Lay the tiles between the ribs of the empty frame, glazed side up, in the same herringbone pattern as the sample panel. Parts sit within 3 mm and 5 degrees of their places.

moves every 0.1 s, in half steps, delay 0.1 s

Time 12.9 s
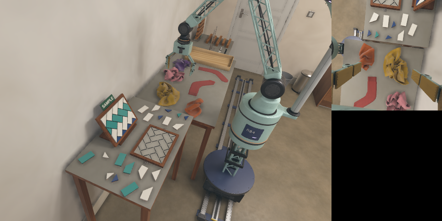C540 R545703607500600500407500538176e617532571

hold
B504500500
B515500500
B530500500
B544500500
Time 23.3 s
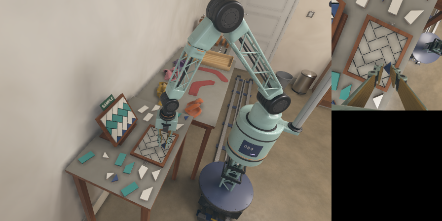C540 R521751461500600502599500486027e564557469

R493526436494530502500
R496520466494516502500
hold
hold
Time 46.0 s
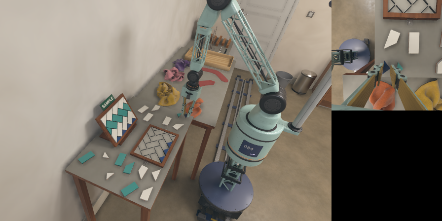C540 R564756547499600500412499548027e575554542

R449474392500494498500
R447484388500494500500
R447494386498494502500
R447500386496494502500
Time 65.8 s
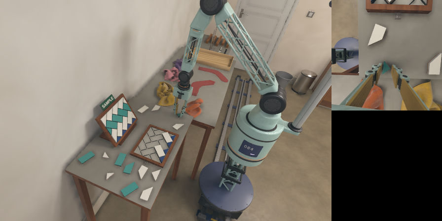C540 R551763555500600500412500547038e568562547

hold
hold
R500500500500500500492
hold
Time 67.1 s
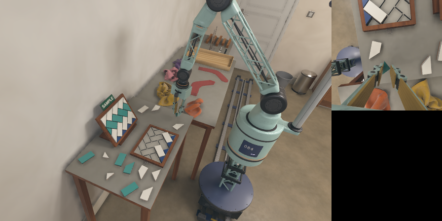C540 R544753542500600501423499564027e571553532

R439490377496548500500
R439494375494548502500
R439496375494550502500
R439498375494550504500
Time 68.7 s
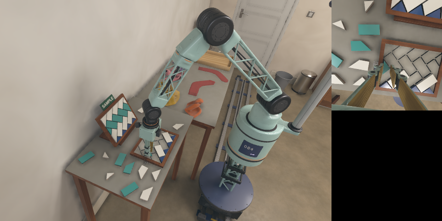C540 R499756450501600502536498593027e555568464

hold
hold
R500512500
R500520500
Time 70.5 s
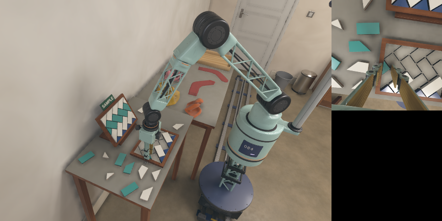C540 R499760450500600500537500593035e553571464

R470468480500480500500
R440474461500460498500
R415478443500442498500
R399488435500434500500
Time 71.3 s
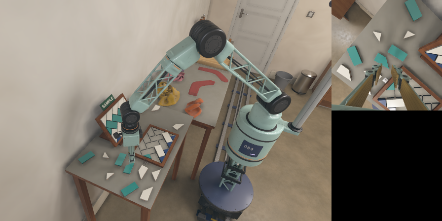C540 R472750433502600501474500597038e548580456

R399516433498432504500
R409524443496440504500
R424530451496450506500
R452530468496466506500
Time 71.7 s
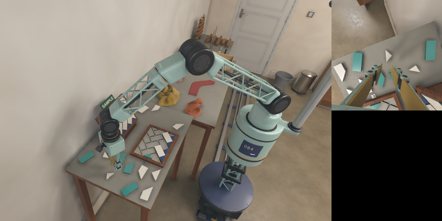C540 R452753419503600501433501574038e540598449

R474526482498482506500
R490516494
hold
hold
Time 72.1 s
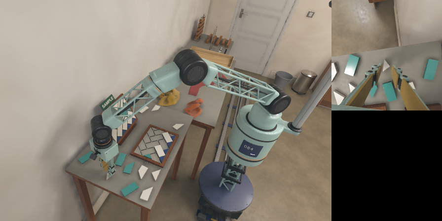C540 R445758415501600501422500562038e536606446

hold
R500516500
R498530498
R498532498
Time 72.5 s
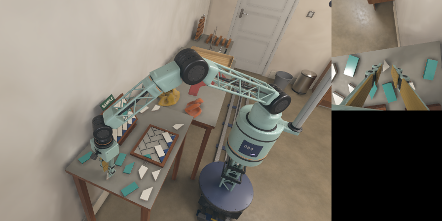C540 R445758415500600500422500562038e536606446

R500520500
hold
R500502500
hold
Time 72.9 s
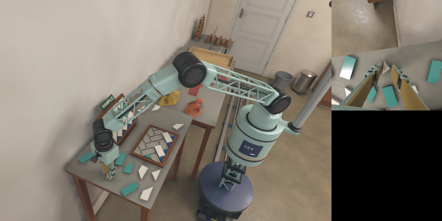C540 R445763414500600500422500562038e535609446

R500500500500498500486
hold
hold
hold
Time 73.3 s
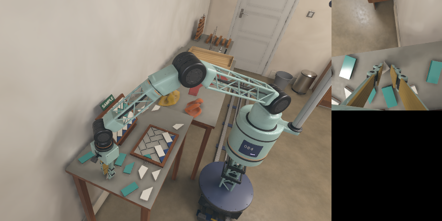C540 R445763414500600500421500562027e535609446

R500500500500500500495
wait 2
R500482500
R502466502
R514456512500494500500
R530462526500484500500
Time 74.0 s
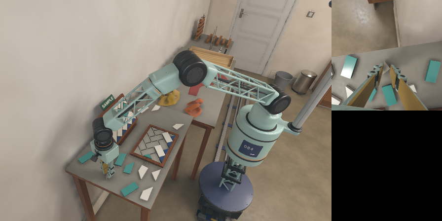C540 R445760415500600500421500562027e536606446

R554468550500468498500
R579468571500454498500
R591476583500446498500
R595480587502444496500
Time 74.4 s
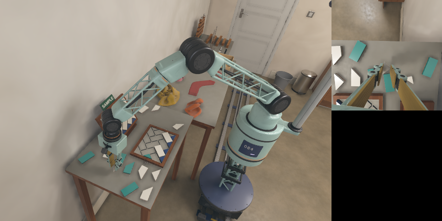C540 R455753424498600500410499544027e542591452

R595488587502444494500
R597492587504444494500
R597494587504444494500
R595496585504444496500
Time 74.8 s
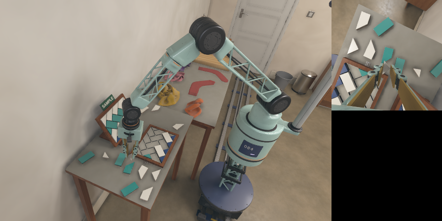C540 R475750442498600499400498505027e550575462

R595498587504444496500
R595500587502444496500
R597500587504444494500
R595504587504446494500
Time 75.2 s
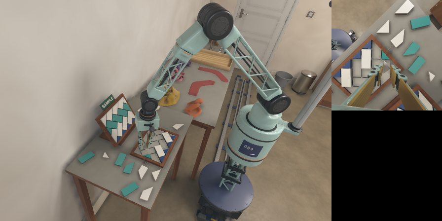C540 R495749459497600499406497465027e557564473

R595506585504446496500
R595508587502444496500
R595510587502444496500
R593514585504446496500
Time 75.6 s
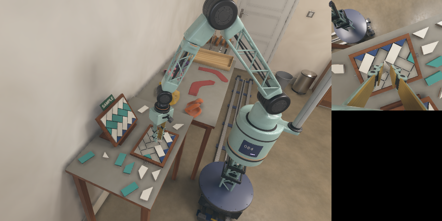C540 R514750477498600499427498432027e562557483

R585518577504450496500
R573522565504458496500
R548524544502470496500
R526522524502484496500
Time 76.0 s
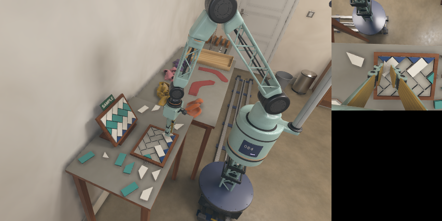C540 R532753493498600499456498410027e564555495

R510514510502494496500
R504506504502498498500
R500502500
hold
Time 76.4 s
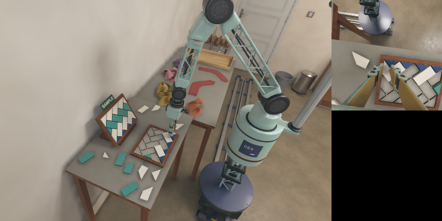C540 R536756497500600500463500407027e562557497

hold
R500506500
R500512500
R500514500
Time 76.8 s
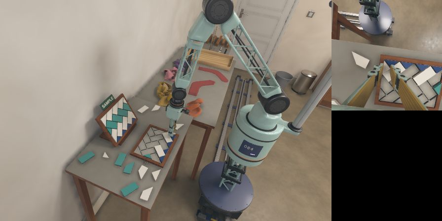C540 R535757497500600500463500407027e561557496

R500510500
R500506500
hold
hold
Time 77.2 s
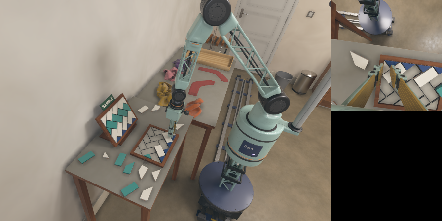C540 R535759497500600500463500407027e560559496

hold
R500500500500500500510
R500500500500500500507
hold
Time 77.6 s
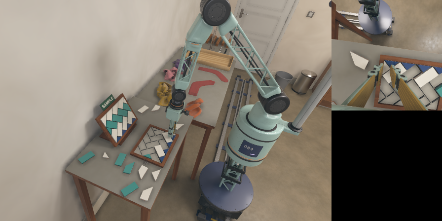C540 R535759497500600500463500407027e560559496

hold
hold
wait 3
R500484500
R498470498500502500517
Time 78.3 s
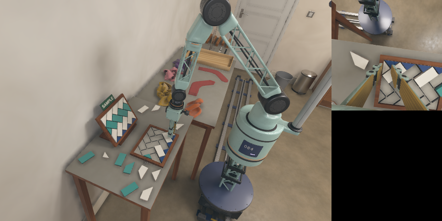C540 R535759497500600500463500407034e560559497

R494464482500510500500
R488474460500522500500
R475482428500540498500
R469484402500554498500
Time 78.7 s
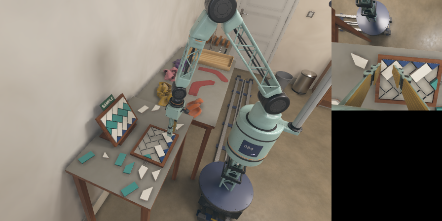C540 R534753493499600500456500410051e564554494

R461488388500562500500
R463492386500566500500
R463496386498566502500
R463500384496566502500
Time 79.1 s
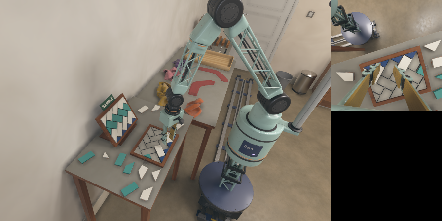C540 R527750472500600502423501437051e565555477

R463504382496566502500
R461506382496566502500
R461512380496566502500
R461514380496568502500
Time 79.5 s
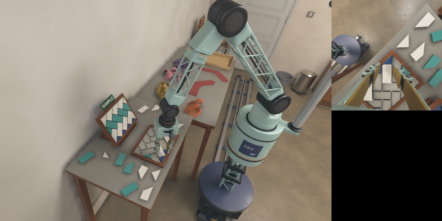C540 R520751448500600502402501479051e565559461

R463520388496562502500
R467524404496554502500
R479528432494538502500
R488528460494522502500
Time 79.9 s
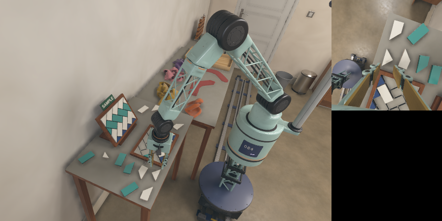C540 R512754425501600502403500523051e563566446

R496518484496510502500
R498508496
hold
hold
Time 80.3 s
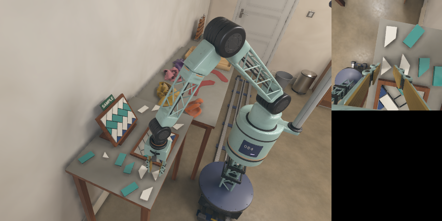C540 R511758420500600501406500534051e562570443

R500514502
R500528502498500500500
R500530500
R500520500
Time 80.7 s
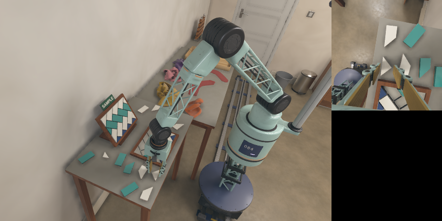C540 R511761420500600500406500533051e560571443

R500508500
hold
hold
R500498500500500500486
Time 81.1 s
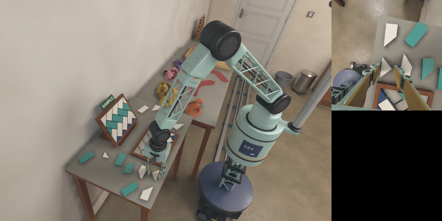C540 R510764420500600500406500533051e559573443

R500500500
hold
hold
R500500500500500500493
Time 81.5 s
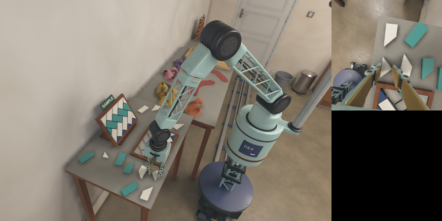C540 R510763420500600500406500534041e559573443

hold
hold
hold
R500482500
R500466500
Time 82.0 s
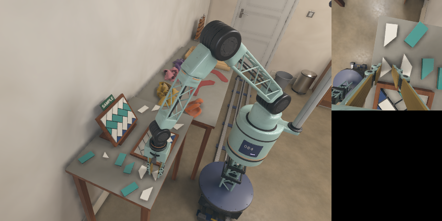C540 R511763420500600500406500534040e559573443

R494454508500496500500
R484460520500488500500
R462462546500474500500
R443464572500460500500
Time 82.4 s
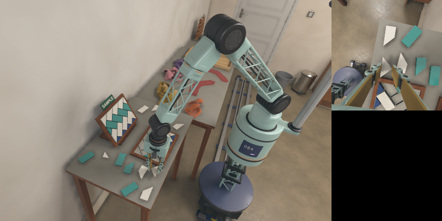C540 R508755423500600500404500528040e562568446

R429476589500452498500
R425488593502448500500
R425500593502448502500
R427508591502448504500
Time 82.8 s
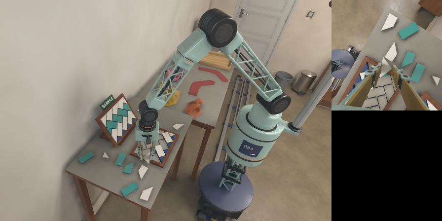C540 R494750441501600499400501493040e558567459

R435518581502454504500
R449526564502464504500
R466528542504478504500
R482524520504488504500
